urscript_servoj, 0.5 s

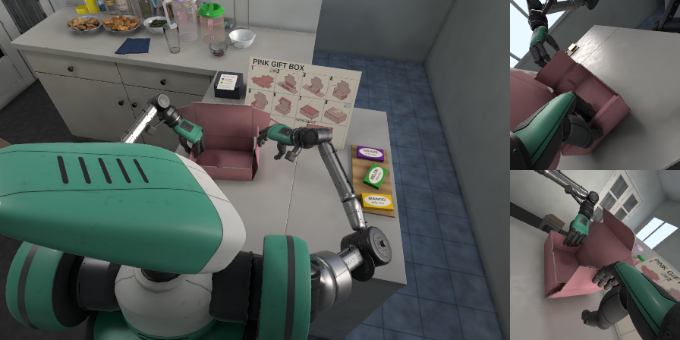R joints 53 46 -31 95 85 -61 -30, 596 -166 919, 18 25 -95, 55 78 31, 55, tips 15 11 124, 21 82 125, 4 81 125, -13 82 121, -28 84 109. L joints 78 18 -48 48 87 -93 -80, 615 109 853, 1 1 -100, 21 98 1, 4, tips 15 -35 124, 21 -55 126, 4 -53 125, -12 -48 120, -27 -55 109. Torso joints 196. Base. Camera -132 -155 1672, 64 3 -76, 7 -100 2
servoj([0.9329, 0.8095, -0.5438, 1.6610, 1.4877, -1.0734, -0.5290]) # right
rq_move(109) # right
set_thumb([0.015, 0.011, 0.124]) # right
set_index([0.021, 0.082, 0.125]) # right
set_middle([0.004, 0.081, 0.125]) # right
set_ring([-0.013, 0.082, 0.121]) # right
set_little([-0.028, 0.084, 0.109]) # right
servoj([1.3631, 0.3135, -0.8391, 0.8356, 1.5206, -1.6171, -1.3896]) # left
rq_move(245) # left
set_thumb([0.015, -0.035, 0.124]) # left
set_index([0.021, -0.055, 0.126]) # left
set_middle([0.004, -0.053, 0.125]) # left
set_ring([-0.012, -0.048, 0.120]) # left
set_little([-0.027, -0.055, 0.109]) # left
set_torso([0.196])
set_base([0.000, 0.000, 0.0000])

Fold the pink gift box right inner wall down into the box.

servoj([1.0605, 0.5848, -0.6147, 1.3669, 1.6282, -1.2425, -0.9086]) # right
rq_move(139) # right
set_thumb([0.015, 0.018, 0.124]) # right
set_index([0.021, 0.078, 0.125]) # right
set_middle([0.004, 0.080, 0.125]) # right
set_ring([-0.013, 0.081, 0.121]) # right
set_little([-0.028, 0.083, 0.109]) # right
servoj([1.3615, 0.3098, -0.8410, 0.8267, 1.5189, -1.6132, -1.3954]) # left
rq_move(255) # left
set_thumb([0.009, -0.066, 0.110]) # left
set_index([0.019, -0.033, 0.116]) # left
set_middle([0.004, -0.050, 0.124]) # left
set_ring([-0.011, -0.042, 0.117]) # left
set_base([0.000, 0.000, 0.0001])
